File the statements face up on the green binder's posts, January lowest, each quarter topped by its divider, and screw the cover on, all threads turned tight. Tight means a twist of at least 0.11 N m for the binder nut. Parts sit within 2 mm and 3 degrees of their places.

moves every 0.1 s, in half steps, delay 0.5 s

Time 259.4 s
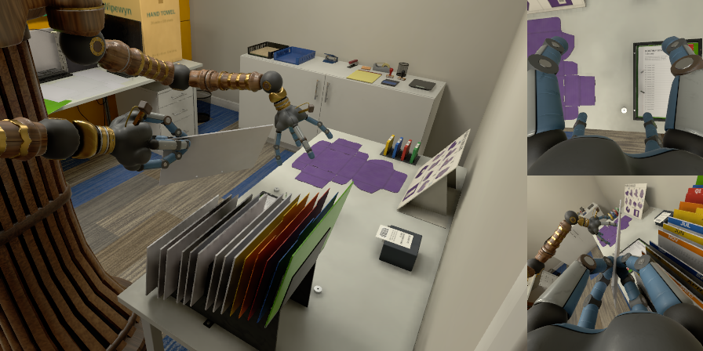C532 R457608460573529561492593465003t500489678i512501678m502511678r490499677e373550329 L549665571550584481511472405195t500610679i610500679m500390679r390500679e419619627

R522558563523530501500t501524483i466493474m495469477
R523560561523530501500t501525483
R522562559525530500500t501525483r531504476
R522562559526530497500t501525483m494469477
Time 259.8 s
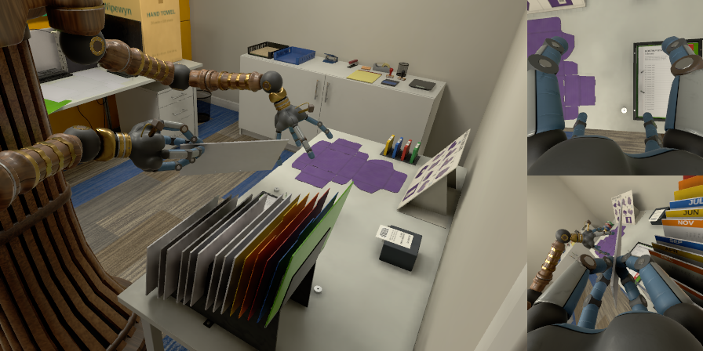C532 R464620474584524548482597484003t500489679i512501678m502511678r490499677e395583342 L549665571550584481511472405195t500610679i610500679m500390679r390500679e419619627

R523562556525530495500t501525483
R522564554525528495500t501525483
R522566554525528495500t502525483
R522568552525528495500t502525483
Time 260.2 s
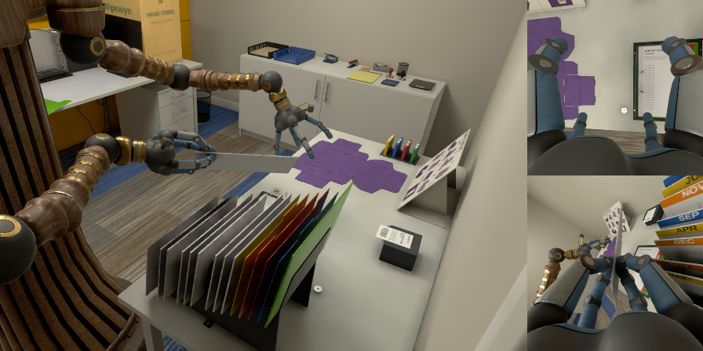C532 R471632487593518532479598505003t500489679i512501678m502511678r490499677e405614364 L549665571550584481511472405195t500610679i610500679m500390679r390500679e419619627

R522570552524528493500t502525483m494469478
R521570550524528493500t502525483i466492475e484556617
R523574549523526492500t502525483e485544616
R525582548519522489500t502525483m493469478e486534609
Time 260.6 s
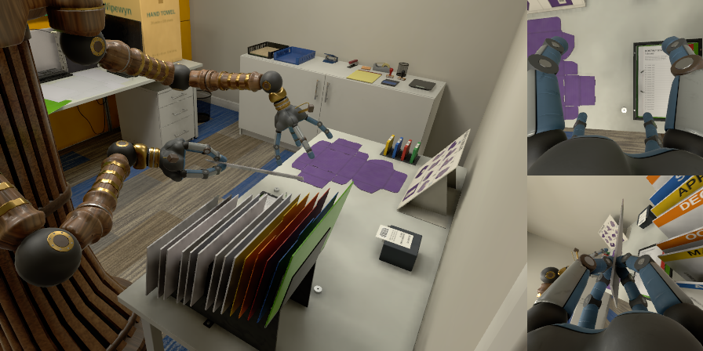C532 R477646499598513514484595528003t500489679i512501678m502511678r490499677e405637388 L549665571550584481511472405195t500610679i610500679m500390679r390500679e419619627

R527590547515516489500t502525482i466492474e488524604
R527592544507508489500t502525482e491512593
R526592538500502488500t502525482
R519578529500498491500t502525482
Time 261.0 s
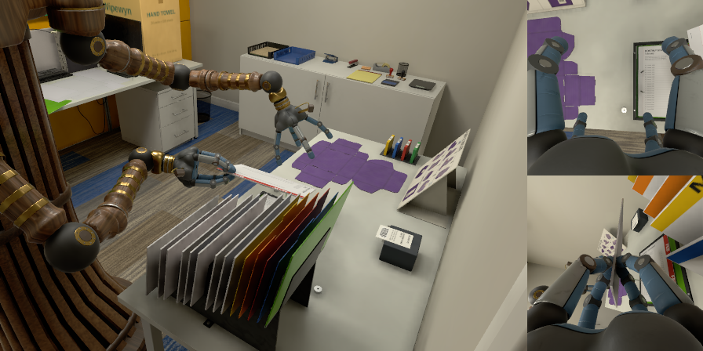C532 R484660509599509494495588547003t500489679i512501678m502511678r490499677e401650413 L549665571551584481511472405195t500610679i610500679m500390679r390500679e419619627

R514560520499496494500t502525482i466491474
R504532511t502525482
R498510504t502525482m492469478
Rt502525482r531505476
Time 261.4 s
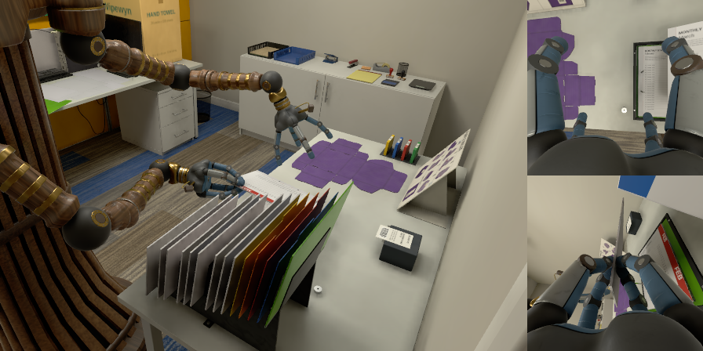C532 R491680518599502483507584554003t500489679i512501678m502511678r490499677e399653433 L549665571551584481511472405195t500610679i610500679m500390679r390500679e419619627

Rt502525482
Rt502525482
Rt502525482
R496496498t502525482 L496496498
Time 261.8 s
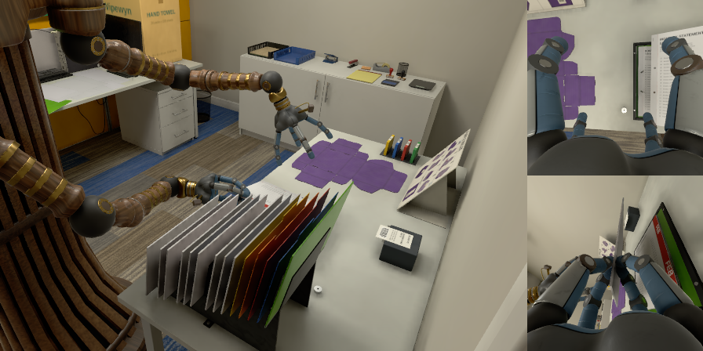C532 R495690522599498484510584554003t500489679i512501678m502511678r490499677e398654439 L549665571551584481511472405195t500610679i610500679m500390679r390500679e419619627

R495494498501500497500t502525482i466490474
Rt502525482
Rt502525482m491470478 L496496498
Rt502525482
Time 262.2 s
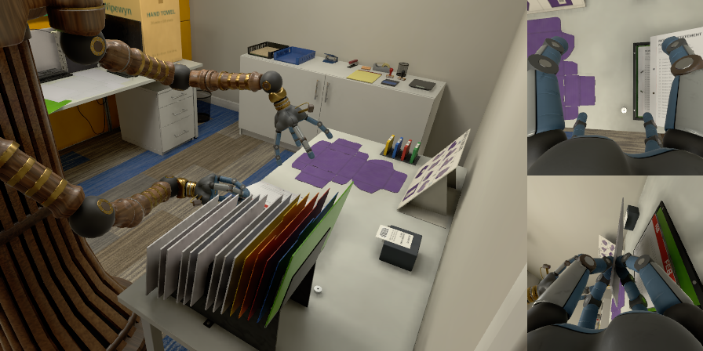C532 R495691522599499485509584554003t500489679i512501678m502511678r490499677e398654439 L549665571551584481511472405195t500610679i610500679m500390679r390500679e419619627

Rt502525482
R504506507500500496500t502525482
R516518523502500495500t502525482
R518526531503500494500t503525482
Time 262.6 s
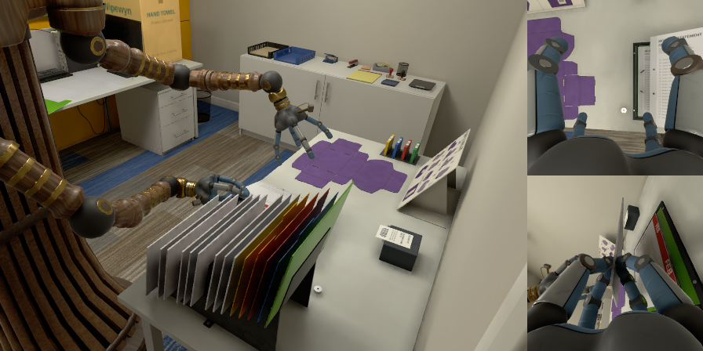C532 R494690522599499485509584554003t500489679i512501678m502511678r490499677e398654438 L549665570551584481511472405195t500610679i610500679m500390679r390500679e419619627

R513526523t503526482
R504520511t503526482i466489474m491470479
R498510501t503526482
R495504496t503526482
R493500495t503526482m490470479
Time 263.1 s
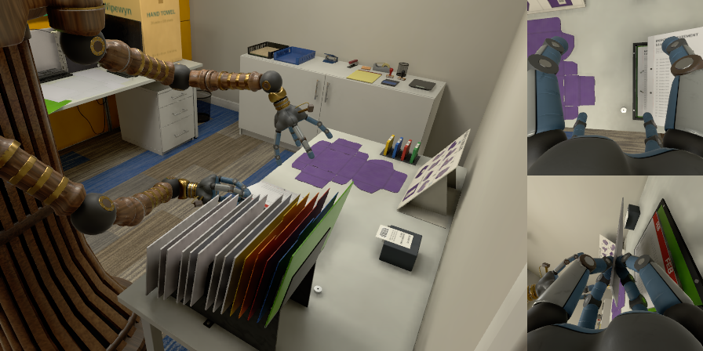C532 R497693525599497485511583554003t500489679i512501678m502511678r490499677e398653447 L549665570551584481511472405195t500610679i610500679m500390679r390500679e419619627

R494504497t503526482
R496512498t503526482
R498520497t503526482
R497526499t503526481r531506475
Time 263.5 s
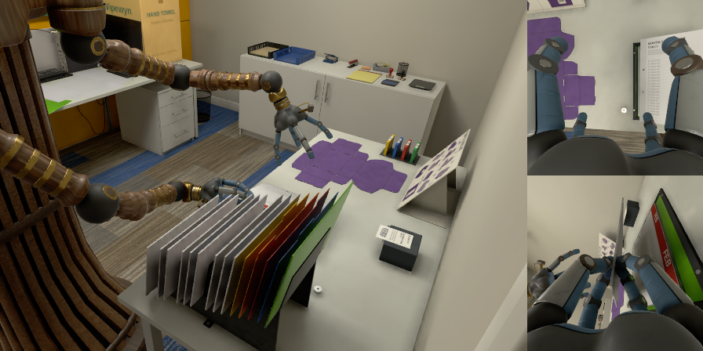C532 R498698528599496484512583555003t500489679i512501678m502511678r490499677e397652451 L549665571551584481511472405195t500610679i610500679m500390679r390500679e419619627

R497522499t503526481
Rt503526481i466488474
Rt503526481
Rt503526481m490471479
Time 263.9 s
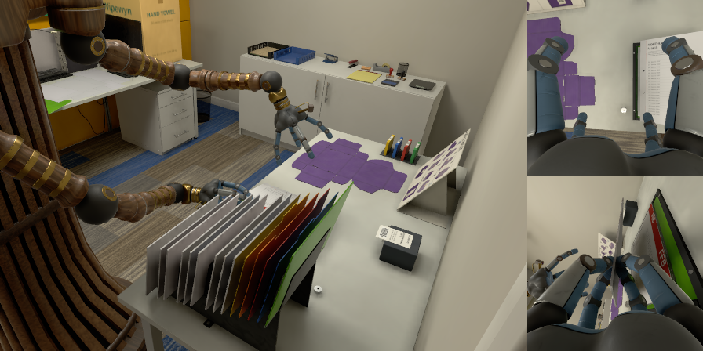C532 R498700527599496485512583555003t500489679i512501678m502511678r490499678e396653452 L549665570551584481511472405195t500610679i610500679m500390679r390500679e419619627

Rt503526481
Rt503526481
Rt503526481
Rt503526481
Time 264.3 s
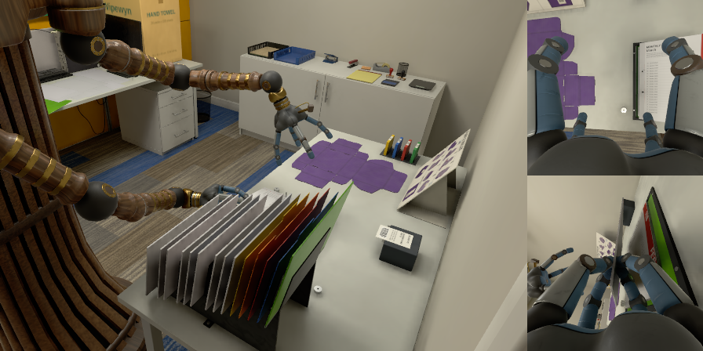C532 R498704527599496485512583555003t500489679i512501678m502511678r490499677e395653454 L549665571551584481511472405195t500610679i610500679m500390679r390500679e419619627

R498496497t503526481m489471479
Rt503526481
Rt503526481
Rt503526481i466487474
R496498498500500500500t502520487i472494481m496478486r525504483 L498494497
R497498499495500503500t501507496i490496495m497492496r509502495 L507484475502504499500
R498500504489500509500t500499500i501500500m500501500r499500500 L515472450505512497500
R493504504496494518500t500499500m500501500 L524462429507518496500e555468480
R485508506506488527500t500499499i501499499m500501499r499501499 L530454414509520495500
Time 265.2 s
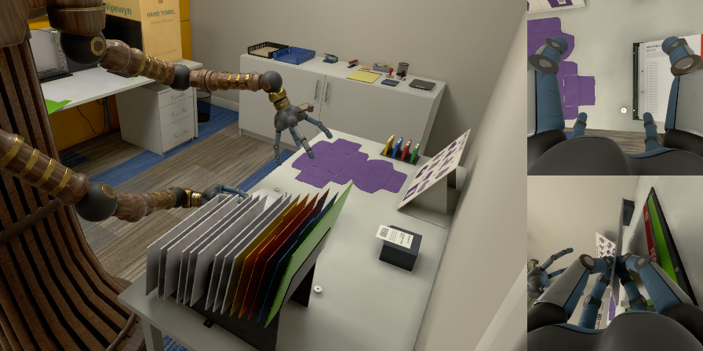C532 R498704527599496485511583555003t500489679i512501678m502511678r490499678e395653454 L549665570551584481511472405195t500610679i610500679m500390679r390500679e419619627

R481510506512486533500t500499499i501499499m500501499r499501499e509506440 L532448406510522494500
R481510506512486533500t500495499i504499498m499505499r495501499 L532448406509524495500
R483510507512486533500t500491500i509498499m499511500r489501500 L532450411509524495500e569460456
R483514507511486535500i509498499r489501501 L532450411509522495500e567454455
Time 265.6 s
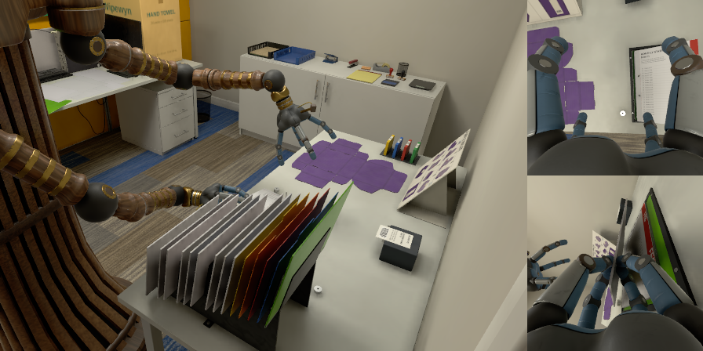C532 R498705528599504487504586552008t500486680i515502680m502514679r487498679e395654450 L553660561550584479503475403195t500610679i610500679m500390679r390500679e426615624

R483514507511486535500i508497500m499505501r493501501 L531448409509522495500
R479514500511488531500t500498500r498501501 L531450409509522495500
R459508480508492518500 L532450406508524493500e560458440
R442494462503496505500 L532448406508524493500
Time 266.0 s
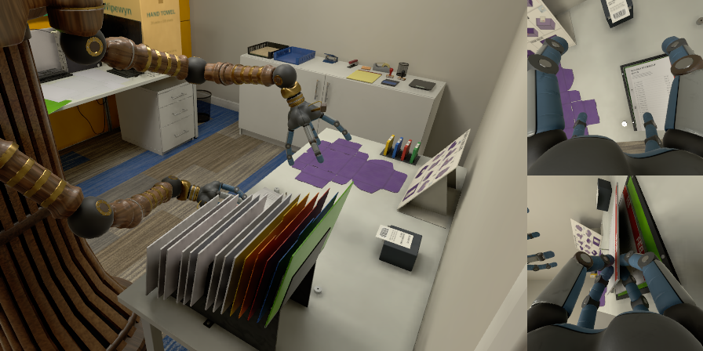C532 R494709530596529498477578558017t500481678i520502678m501518678r482499677e396655437 L560649541549584477485482403195t500610679i610500679m500390679r390500679e441606616

R451464463497496495500i497500500 L531448409509522492500
R476436474492492491500i496501500 L528450408509522492500
R498412485489488485500e524478461 L519460404509520495500e545464426
R510398490488486484500e536466461 L507472399507516496500e540470429
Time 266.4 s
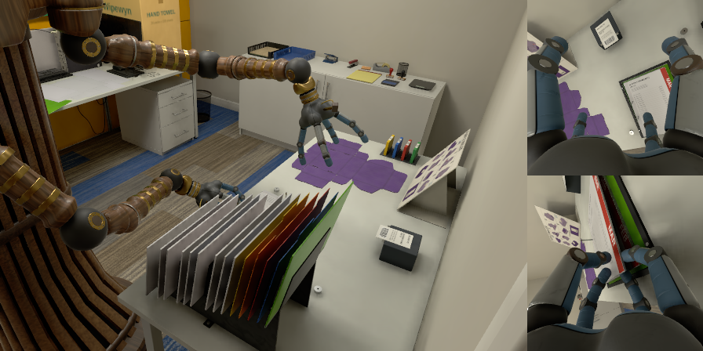C532 R488713530587549509457567560028t500477679i528499679m501524679r476500679e394658427 L568639521548584474467490406195t500610679i610500679m500390679r390500679e455596605

R514392488487484482500e538462458 L483492401502512496500e527490443
R512392481486484480500e537458451 L461510407501506497500e517508458
R511394475485482478500e535452444 L453516421e511514466
R510394469485480478500e534446435 L455514433e508512470
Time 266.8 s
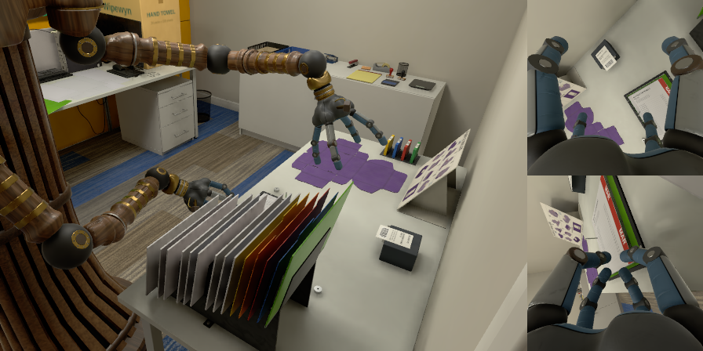C532 R482700524589544512457572554028t500476679i525500678m500524679r476500679e392658415 L575629500546584472452498412195t500610679i610500679m500390679r390500679e466587589

R511398462485480481500 L463506447e509506474
R513402454485482481500 L470502455
R513402446485482481500 L472498458
R511406443485480481500 L469498458
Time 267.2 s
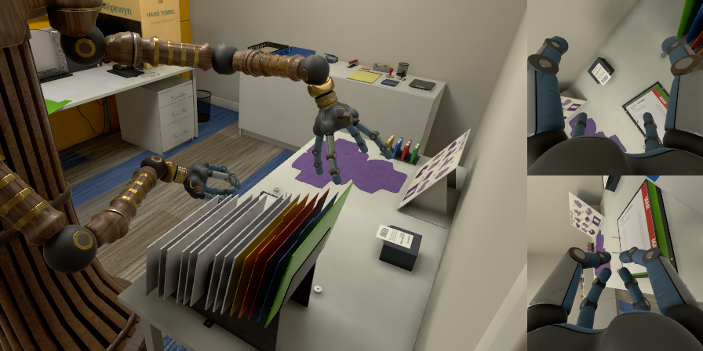C532 R485677521592533520462583541028t500476679i524500678m500524679r476500679e400649404 L569630480546584471447500415195t500610679i610500679m500390679r390500679e470586580

R512410436485482481500 L469496458
R511414430486482483500 L471498457e509496472
R510418425486482483500 L472498458
R510422421484482484500 L475496464
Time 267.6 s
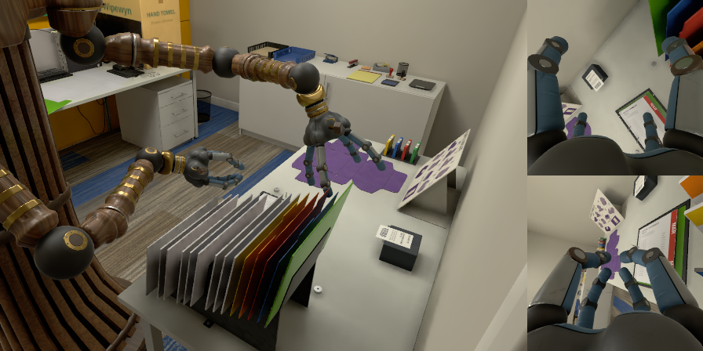C532 R488655511593523530469592525028t500476679i524500678m500524679r476500679e406635387 L562632469546584471447500415195t500609679i610500679m500390679r390500679e472587575

R510428416484482484500 L483496478
R510432412485482486500
R510438409483482487500
R508442406483482487500
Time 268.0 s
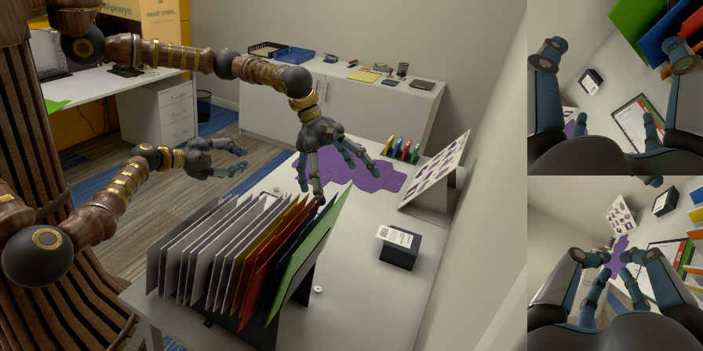C532 R491636497590515541479597511028t500476679i524500678m500524679r476500679e406617367 L557632460546584471447500415195t500609679i610500679m500390679r390500679e473587571

R507448402483482487500
R507450399483482487500 L497498499
R508454397482482489500
R507460395482482489500
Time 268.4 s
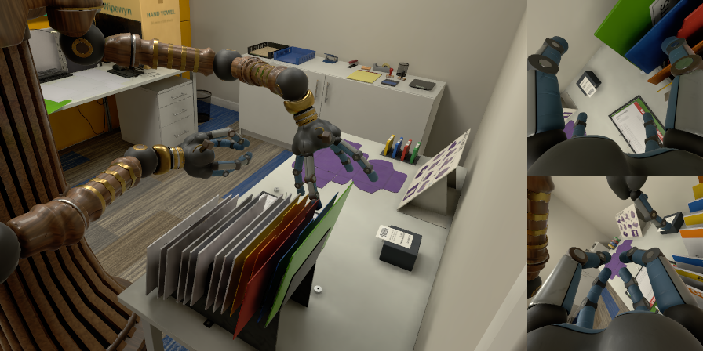C532 R493621478585511551490599496028t500476679i524500678m500524679r476500679e397595346 L555632458546584471447500415195t500609679i610500679m500390679r390500679e474587569

R505466396482482489500
R506470393482482489500
R506474393480480489500
R506478393480480489500
